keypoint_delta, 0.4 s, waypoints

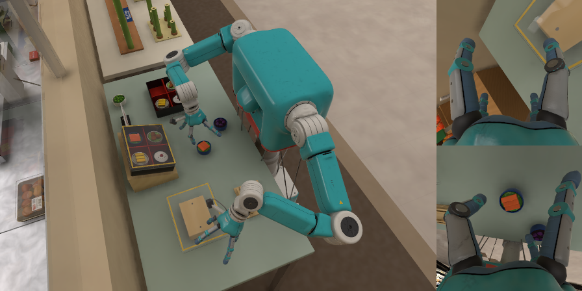R -110 988 779, 15 98 -14, 42 6 91, 96, tips 0 -55 123, 92 0 112, 0 54 123, -97 0 108. L -34 953 312, -49 81 -33, -37 16 92, 126, tips 0 73 123, 73 0 123, 0 -73 123, -73 0 123. Base. Camera 1107, -3 81 58, 100 3 0

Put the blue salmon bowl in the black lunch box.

R513540490502503501498499513t500500500i504500496m500500500r500500500 L500500501 B500500500
